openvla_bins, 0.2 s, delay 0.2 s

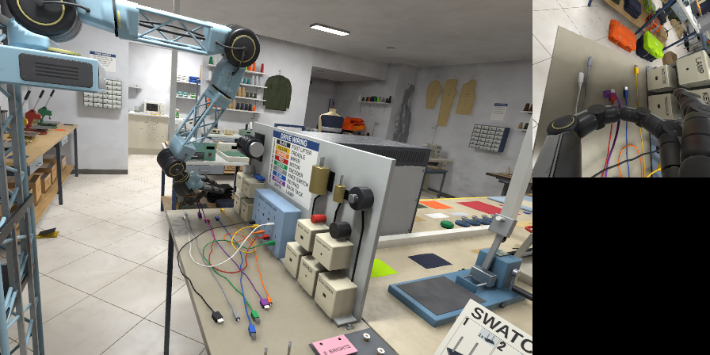R -297 93 1316, 16 53 83, 82 -54 18, 0, tips 0 -12 159, 30 95 176, 0 6 160, -30 106 171. Base. Camera 565, 11 -96 -24

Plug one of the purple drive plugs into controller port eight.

128 144 124 126 129 132 0 128 128 128 128 128 128 128 128 128 128 128 128 128 128 128
